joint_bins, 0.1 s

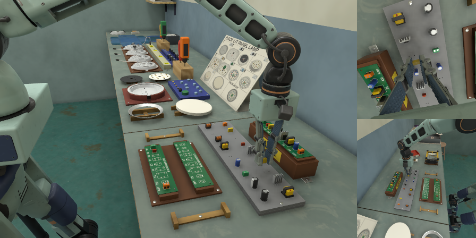R joints -11 62 -31 70 34 56 63, 648 -61 64, 1 0 -100, -100 -4 -1, 17. Torso joints 401. Base. Camera 305 -591 467, 18 88 -45, 98 -20 0

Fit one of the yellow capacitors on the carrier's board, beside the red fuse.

120 115 128 151 128 118 126 17 128 128 128 128
